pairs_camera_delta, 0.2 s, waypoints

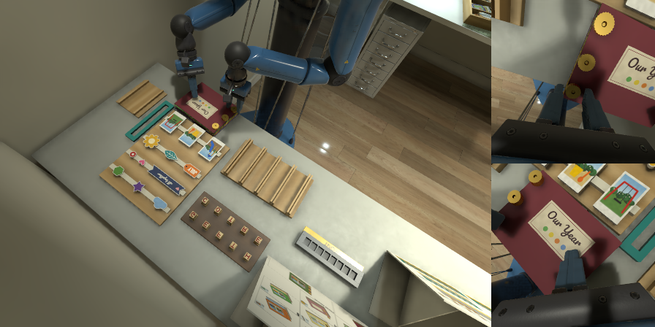R -193 -265 958, 7 83 56, -96 21 -20, 0. L -42 -213 933, -8 46 89, -88 -44 15, 33. Base. Camera 788, 8 -45 -89

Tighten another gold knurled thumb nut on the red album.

R: position x=+0 y=+2 z=+5 rotation rx=+0.3 ry=+0.1 rz=+0.0 | L: position x=-1 y=-1 z=-6 rotation rx=+2.2 ry=-12.5 rz=-24.4 | base forward=+0 left=+0 turn_left=+0.0
